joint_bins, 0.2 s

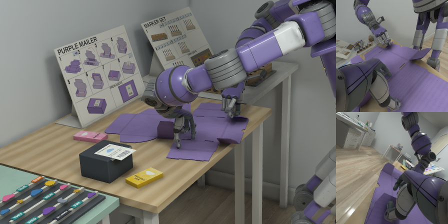R joints 89 49 -107 120 48 -19 8, 342 -10 808, 5 23 -97, 21 95 24, 21, tips 17 22 106, 17 72 107, 6 43 74, -10 40 66. L joints 94 40 -95 69 121 -70 -90, 469 176 796, -12 5 -99, 32 95 1, 46, tips 12 -5 123, 15 -89 124, 6 -44 74, -10 -40 66. Torso joints 435. Base. Camera 42 1823 1548, 26 -90 -36, -96 -26 -5

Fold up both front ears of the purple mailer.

121 124 128 120 123 134 127 53 129 129 129 128 128 128 128 128 128 128 128 128 128 128 128 128 128 128 128 129 128 128 128 128 128 128 128 128 128 128 128 128 128 128 128 128
